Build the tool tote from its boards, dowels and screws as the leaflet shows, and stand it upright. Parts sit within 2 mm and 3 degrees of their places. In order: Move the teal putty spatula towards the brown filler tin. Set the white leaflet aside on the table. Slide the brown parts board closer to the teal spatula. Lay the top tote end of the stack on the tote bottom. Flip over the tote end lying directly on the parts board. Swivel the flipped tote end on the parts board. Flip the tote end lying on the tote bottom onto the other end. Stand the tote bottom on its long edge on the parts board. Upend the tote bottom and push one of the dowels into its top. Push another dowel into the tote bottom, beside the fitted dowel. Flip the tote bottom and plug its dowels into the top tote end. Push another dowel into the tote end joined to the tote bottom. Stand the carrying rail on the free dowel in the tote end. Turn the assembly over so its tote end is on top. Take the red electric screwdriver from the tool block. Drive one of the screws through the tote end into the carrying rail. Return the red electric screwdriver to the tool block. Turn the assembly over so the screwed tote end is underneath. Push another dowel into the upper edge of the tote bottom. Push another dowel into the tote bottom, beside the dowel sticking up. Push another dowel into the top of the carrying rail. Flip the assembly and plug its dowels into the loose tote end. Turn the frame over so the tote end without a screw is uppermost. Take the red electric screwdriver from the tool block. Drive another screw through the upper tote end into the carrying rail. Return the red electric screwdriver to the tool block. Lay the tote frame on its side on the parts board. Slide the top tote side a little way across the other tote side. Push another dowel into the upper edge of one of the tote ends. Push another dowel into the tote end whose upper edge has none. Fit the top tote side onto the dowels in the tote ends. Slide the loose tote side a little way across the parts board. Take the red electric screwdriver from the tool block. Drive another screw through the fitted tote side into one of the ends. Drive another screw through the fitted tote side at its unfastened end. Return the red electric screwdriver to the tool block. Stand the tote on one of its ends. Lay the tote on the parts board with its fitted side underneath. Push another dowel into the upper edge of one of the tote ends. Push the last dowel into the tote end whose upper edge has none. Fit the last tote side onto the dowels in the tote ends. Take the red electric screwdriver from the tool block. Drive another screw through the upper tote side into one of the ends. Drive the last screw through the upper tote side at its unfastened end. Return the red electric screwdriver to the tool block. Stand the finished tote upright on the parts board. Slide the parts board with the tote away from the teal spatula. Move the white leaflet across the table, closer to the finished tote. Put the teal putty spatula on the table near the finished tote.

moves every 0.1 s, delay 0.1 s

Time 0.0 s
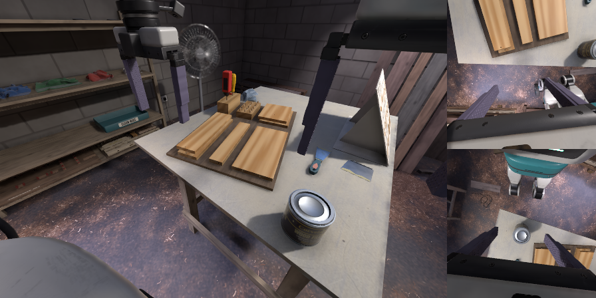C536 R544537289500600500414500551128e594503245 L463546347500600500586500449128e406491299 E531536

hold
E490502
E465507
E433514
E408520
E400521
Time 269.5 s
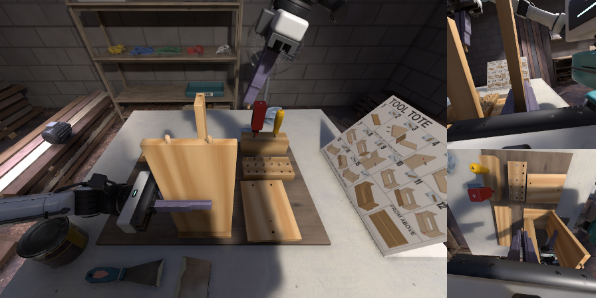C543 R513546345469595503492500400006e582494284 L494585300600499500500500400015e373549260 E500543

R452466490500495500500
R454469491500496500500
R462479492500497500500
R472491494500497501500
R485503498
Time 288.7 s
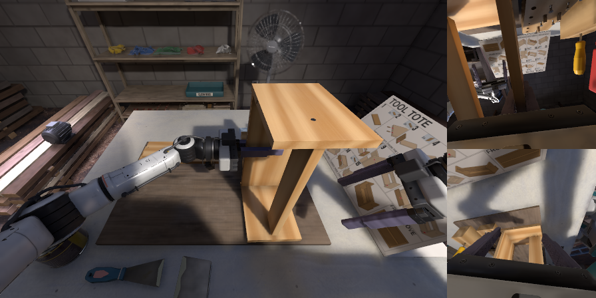C543 R576598306451585520462500408115e639542223 L541581338600501503497501600015e419579285 E500543

hold
L501500500
L501500499
hold
L501500498
L500500496
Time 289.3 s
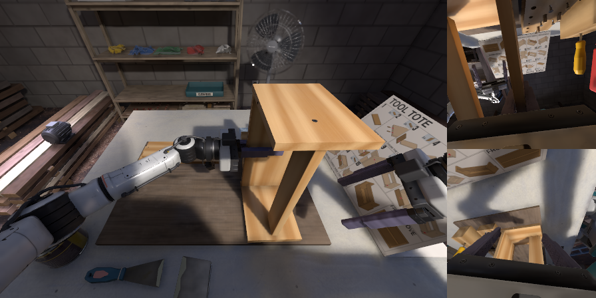C543 R576598306451585520462500408115e639542223 L542581338600501503497501600015e419579285 E500543

L500500496
L499500497
hold
L499501498
L498501499
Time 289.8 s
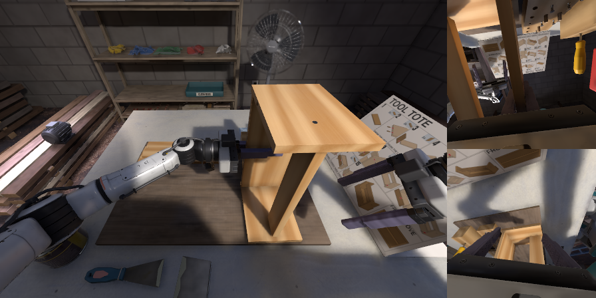C543 R576598306451585520462500408115e639542223 L541581337600501504496500600015e418579284 E500543

L497500499
L497501500
L497501501
L497501503
L498501504
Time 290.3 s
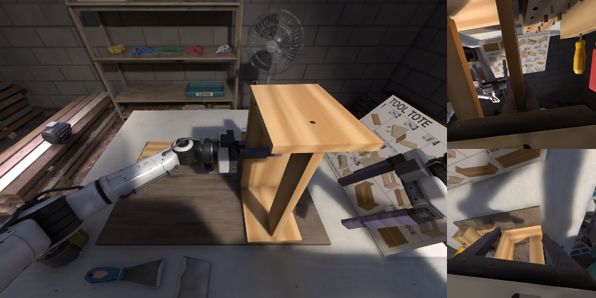C543 R576598306451585520462500408115e639542223 L541581337600500504496500600015e417580284 E500543

L498501505
L498501506
L498501507
L499501506
L501501504
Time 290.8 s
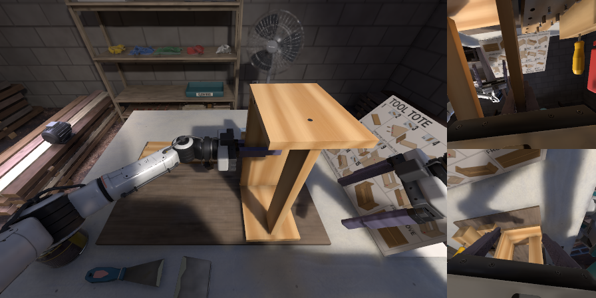C543 R576598306451585520462500408115e639542223 L540581339600501503497501600015e418579285 E500543

L502501503
L503500503
L502500502
L502500501
L503501500
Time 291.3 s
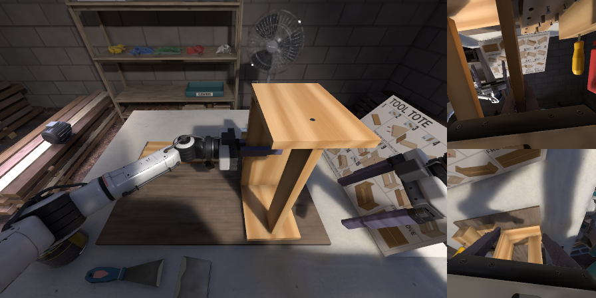C543 R576598306451585520462500408115e639542223 L541581339600501503497501600015e419579285 E500543

L503501498
L503500498
L503500497
L504501496
L503500495
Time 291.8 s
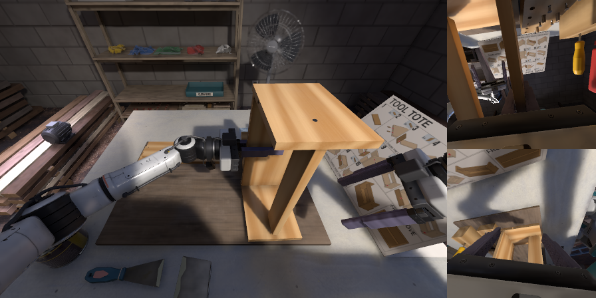C543 R576598306451585520462500408115e639542223 L542581338600501504496501600015e419579285 E500543

hold
L499500498
L498500498
L498501498
L498500498
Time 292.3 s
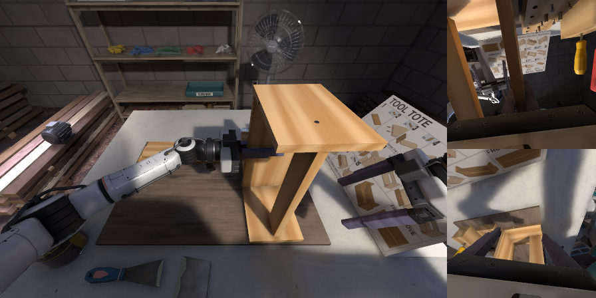C543 R576598306451585520462500408115e639542223 L542581337600501504496500600015e419580284 E500543

L497500497
L497500498
L498501499
L498501499
L497501500
hold
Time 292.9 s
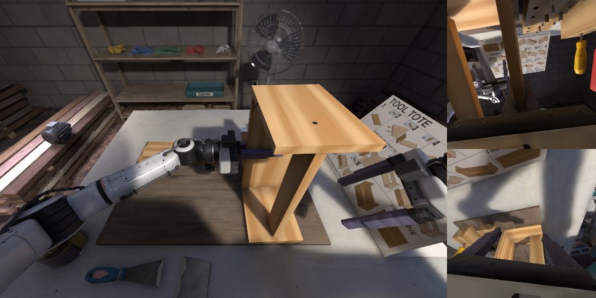C543 R576598306451585520462500408115e639542223 L541581337600501504496500600015e418580284 E500543

L496500501
L495500502
L499500501
L501500501499499501500
L501500501499498501500
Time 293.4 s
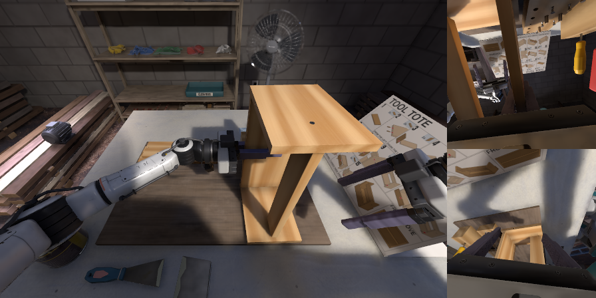C543 R576598306451585520462500408115e639542223 L541582337600501504496501600015e418580284 E500543

hold
L500501501499500500500
L499501502
L499501503
L499501504
